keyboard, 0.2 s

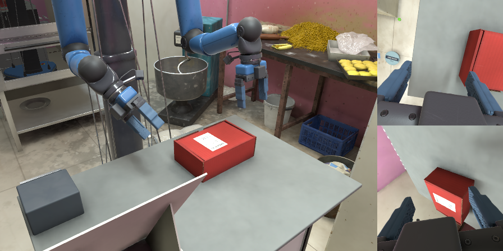R -104 429 721, 69 68 -25, -45 67 58, 94. L 211 428 907, 12 98 -16, -80 0 -60, 94. Base. Camera 604, 0 50 87, 100 0 0

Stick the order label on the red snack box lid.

R> a1 w1
